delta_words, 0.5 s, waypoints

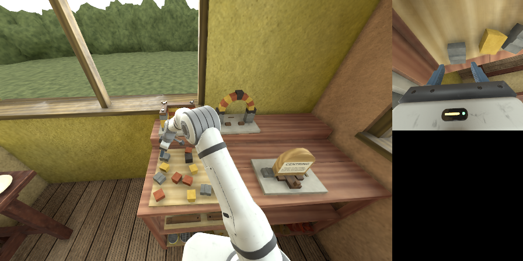R -207 666 603, -33 94 7, -20 0 -98, 65. Base. Head 8 39. Camera 753, 0 63 77, 100 0 0

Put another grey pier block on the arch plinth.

R down 48 tipaway 0 B500500500
